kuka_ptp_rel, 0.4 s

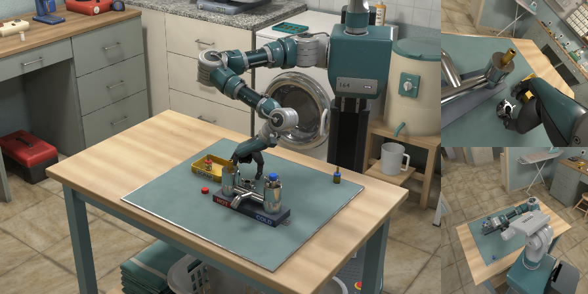R joints 89 56 -105 117 63 -108 149, 449 -282 56, -1 0 -100, 4 -100 0, 49, tips 15 15 124, 24 78 125, 6 79 125, -10 40 66, -22 39 59. Torso joints 674. Base. Camera 2014 59 1001, -85 -23 -47, -26 97 -1

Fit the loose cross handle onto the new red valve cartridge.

PTP_REL {A1 -0.42, A2 0.00, A3 -0.21, A4 -0.25, A5 -0.44, A6 0.43, A7 0.01}
GRIP(48.5)
